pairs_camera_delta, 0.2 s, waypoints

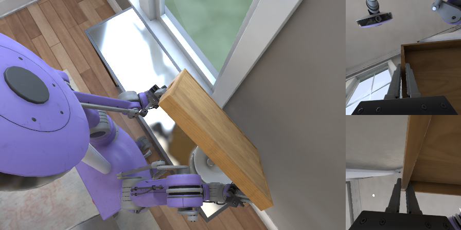R 282 271 720, 45 -20 -87, -68 -71 -19, 11. L -22 -66 703, 25 2 -97, 68 71 19, 11. Camera 1960, 2 -28 -96

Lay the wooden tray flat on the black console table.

R: position x=+12 y=-32 z=+0 rotation rx=+0.0 ry=-3.4 rz=+1.0 grip=-11 | L: position x=+20 y=-36 z=-15 rotation rx=-1.0 ry=-4.0 rz=+0.6 grip=-11
